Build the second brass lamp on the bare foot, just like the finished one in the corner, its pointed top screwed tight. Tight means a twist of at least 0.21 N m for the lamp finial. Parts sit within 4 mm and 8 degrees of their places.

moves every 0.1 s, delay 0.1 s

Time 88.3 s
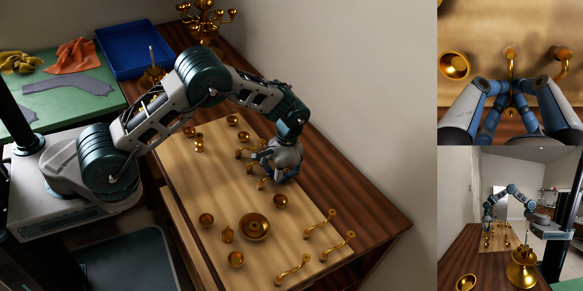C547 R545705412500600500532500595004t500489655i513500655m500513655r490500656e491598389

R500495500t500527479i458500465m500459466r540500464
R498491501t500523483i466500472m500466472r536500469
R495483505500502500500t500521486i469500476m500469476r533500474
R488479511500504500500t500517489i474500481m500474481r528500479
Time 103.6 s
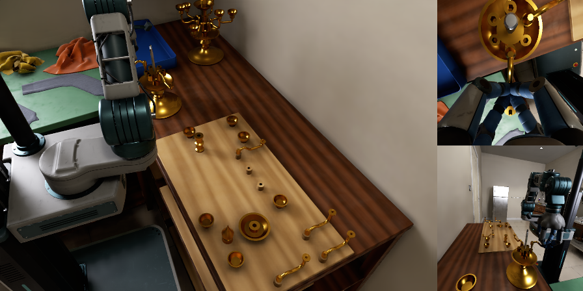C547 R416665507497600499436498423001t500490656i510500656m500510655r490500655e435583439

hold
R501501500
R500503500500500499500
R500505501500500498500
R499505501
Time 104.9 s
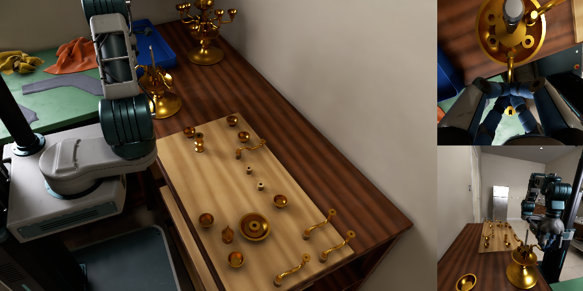C547 R416671507499600499436499423000t500490656i510500656m500510655r490500655e434585441

R500505499
R500505500
R500505500
hold
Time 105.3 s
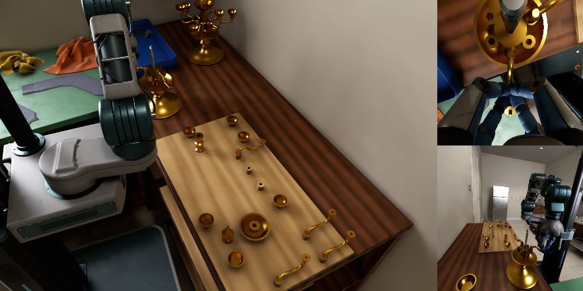C547 R416672507499600500436499423000t500491656i510500655m500510655r490500655e434585441

R500499500
hold
hold
hold
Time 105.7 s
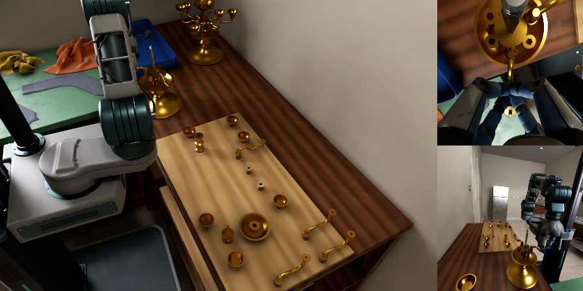C547 R416672507500600499436499423000t500491656i510500655m500510655r490500655e434585441

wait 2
Rt500525482i465500470m500465470r534500471
Rt500510492i481500486m500481486r518500486
Rt500491500i505500499m500505499r495500499
Rt500483502i516500502m500516502r484500502
Rt500482503i518500503m500518503r482500503
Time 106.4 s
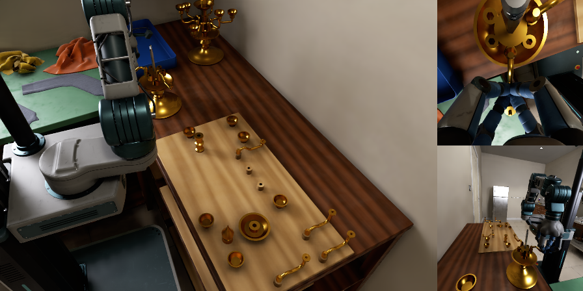C547 R416672507499600499436499423006t500487654i512500654m500512654r488500654e434585441

Rt500488502i514500503m500514503r486500503
Rt500497501i505500501m500506501r495500501
Rt500501500m500501500
hold
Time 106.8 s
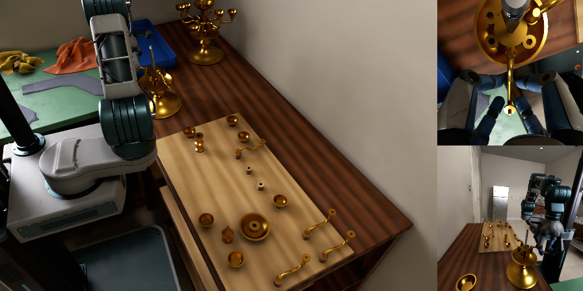C547 R416672507499600499436499423035t500473657i527500658m500527657r473500657e434585441

hold
R500498499
R500493499
R500485500500502500500
R500475500500507500500
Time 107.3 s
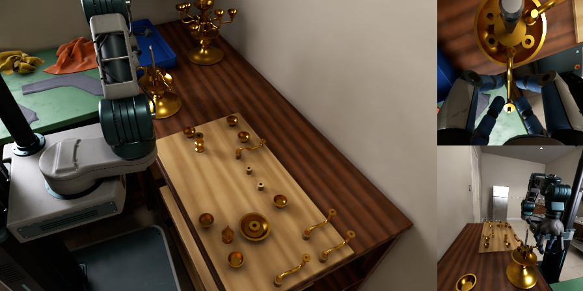C547 R416669507499600500435499424035t500473657i527500657m500527657r473500657e434584440

R501465500500513500500
R503455498500520500500
R509450495500525500500
R520452489499528499500
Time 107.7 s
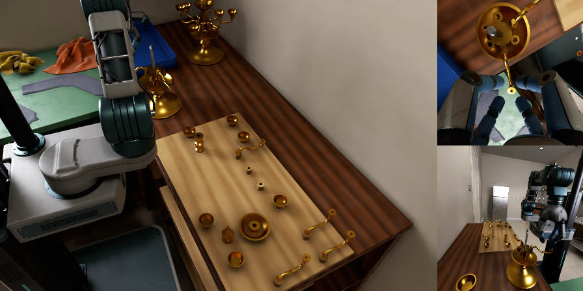C547 R418651506499600501417499444035t500473657i527500657m500527657r473500657e436579436

R531463483499529499500
R542481477499529500500
R547499473499528500500
R548512473499529500500
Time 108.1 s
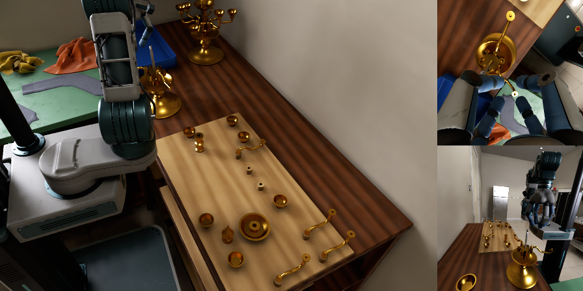C547 R434642497499600500401499483035t500473657i527500657m500527657r473500657e442575426

R547518474500529500500
R547521474500528500500
R546522474500528500500
R546522475499528499500
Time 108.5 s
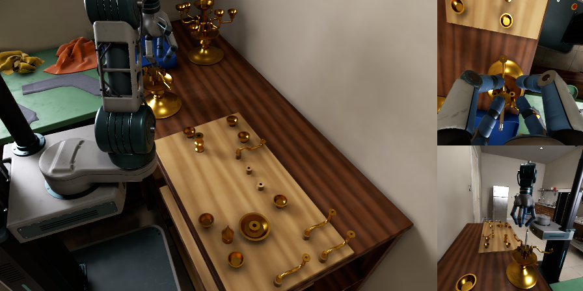C547 R454651486499600500403499526035t500473657i527500657m500527657r473500657e448574415

R546522475499529499500
R546522474500529500500
R546522474500528500500
R546522474500528499500e514508490
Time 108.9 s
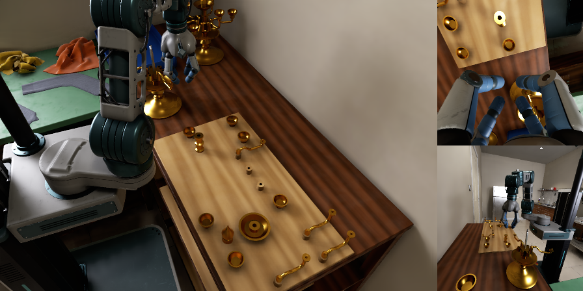C547 R474660475499600500423499563035t500473657i527500657m500527657r473500657e454574410

R546523475500528499500
R546522474500528500500
R546522474500529500500
R546522474500529499500
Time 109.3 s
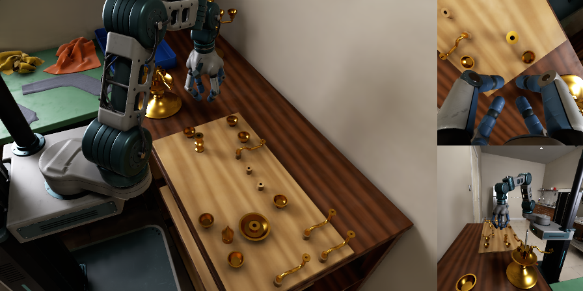C547 R496671463499600500460500592035t500473657i527500657m500527657r473500657e461578406

R545522474500528499500
R546522475500528499500
R546524475500528499500
R545525475500528499500
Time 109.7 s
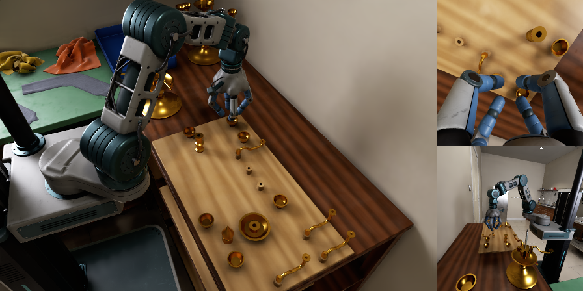C547 R513680453499600499496501600035t500473657i527500657m500527657r473500657e470582405

R541524477500527499500
R534523481500523500500
R525520486501517499500
R515516492501509499500
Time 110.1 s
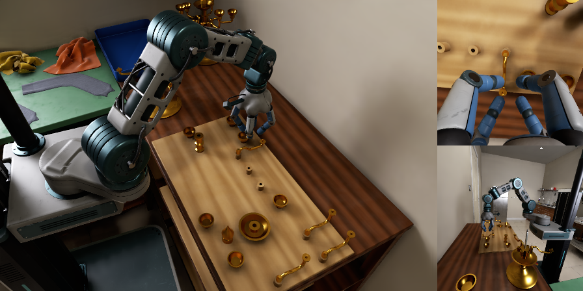C547 R527690445499600500529500596035t500473657i527500657m500527657r473500657e480588405

R507512496500503499500
hold
hold
R500499499500500500500
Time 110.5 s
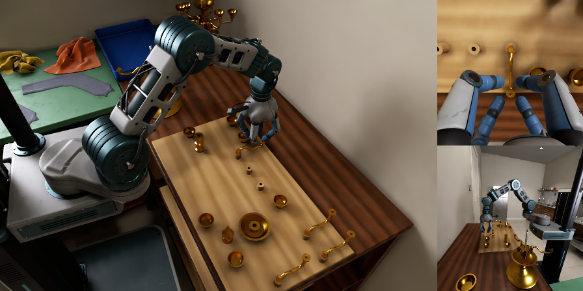C547 R529693444500600500532500595035t500473657i527500657m500527657r473500657e481590405

hold
R500501500
R499504501
R499509501
